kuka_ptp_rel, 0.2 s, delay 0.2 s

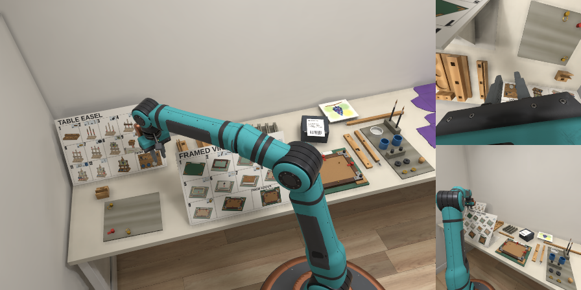R joints -49 13 81 -1 86 25, 546 547 984, 0 -1 -100, -40 91 -1, 26. Base. Camera -475 451 2008, 70 -10 -70, -20 -98 -6

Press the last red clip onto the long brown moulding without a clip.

PTP_REL {A1 -3.54, A2 1.91, A3 -0.17, A4 0.00, A5 -1.74, A6 3.54}
